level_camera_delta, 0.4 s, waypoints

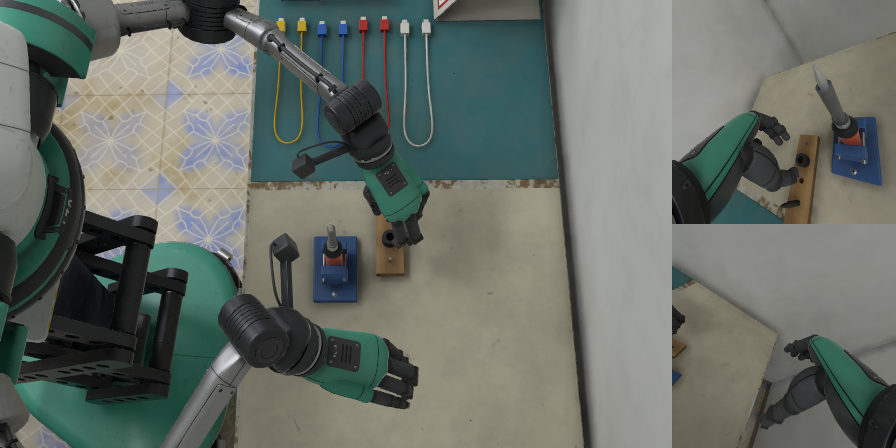R -14 1072 243, 0 100 0, 100 0 -10, 96, tips 15 -12 123, 21 106 124, 4 106 125, -13 107 122, -28 104 102. L 32 1258 507, 0 100 -1, -60 0 80, 44, tips 15 -17 124, 24 -76 125, 6 -76 126, -10 -40 66, -22 -39 60. Camera 1347, -4 93 37, 100 4 0

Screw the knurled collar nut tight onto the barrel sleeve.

R500500500 L501557501500500500501t500500500i500500500m500500499r499500500l501500500
